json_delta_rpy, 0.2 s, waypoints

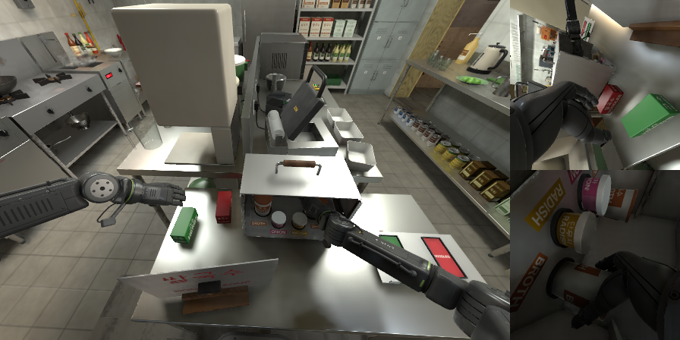R 573 -208 69, 72 -42 -56, 51 86 0, 81, tips 13 -13 102, 18 90 104, 3 90 105, -10 90 101, -23 86 86. L 466 289 189, 45 7 -89, -10 100 3, 50, tips 12 -8 105, 18 -70 106, 3 -70 106, -11 -70 102, -23 -72 92. Base. Camera 135 5 671, 72 4 -70, 5 -100 0

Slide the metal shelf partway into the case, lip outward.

{"right": {"position": {"x": -1.1, "y": 0.1, "z": 0.2}, "thumb": {"thumb_x": 0.1, "thumb_y": 0.0, "thumb_z": -0.4}, "index": {"index_x": 0.0, "index_y": 1.5, "index_z": -0.7}, "middle": {"middle_x": 0.1, "middle_y": 0.9, "middle_z": -0.4}, "ring": {"ring_x": 0.0, "ring_y": 0.9, "ring_z": -0.4}, "little": {"little_x": -0.3, "little_y": 3.5, "little_z": -1.5}}, "left": {"position": {"x": 0.2, "y": -0.1, "z": 0.0}, "thumb": {"thumb_x": -0.2, "thumb_y": -0.1, "thumb_z": 0.0}, "index": {"index_x": 0.0, "index_y": 0.2, "index_z": 0.0}, "middle": {"middle_x": 0.0, "middle_y": 0.1, "middle_z": 0.2}, "ring": {"ring_x": 0.0, "ring_y": -0.5, "ring_z": 0.0}, "little": {"little_x": 0.1, "little_y": 0.0, "little_z": 0.0}}, "base": {"forward": -0.1, "left": 0.0, "turn_left": 0.0}}
